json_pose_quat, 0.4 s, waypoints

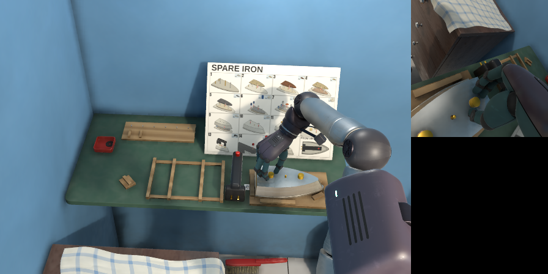R 454 -208 920, 1 0 -100, 19 98 0, 25, tips 15 27 124, 24 67 126, 6 67 125, -10 40 66, -21 39 60. Base. Camera -202 623 2014, 56 -48 -67, -66 -75 0
{"arm": {"position": [0.454, -0.208, 0.920], "rotation": [0.006, 0.097, 0.995, 0.002], "gripper": 0.025, "thumb": [0.015, 0.027, 0.124], "index": [0.024, 0.067, 0.126], "middle": [0.006, 0.067, 0.125], "ring": [-0.010, 0.040, 0.066], "little": [-0.021, 0.039, 0.060]}, "base": [0.000, 0.000, 0.000]}

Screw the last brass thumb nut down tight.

{"arm": {"position": [0.453, -0.210, 0.919], "rotation": [0.001, -0.221, 0.975, 0.000], "gripper": 0.010, "thumb": [0.015, 0.033, 0.124], "index": [0.024, 0.058, 0.126], "middle": [0.006, 0.058, 0.125], "ring": [-0.010, 0.040, 0.065], "little": [-0.021, 0.039, 0.059]}}
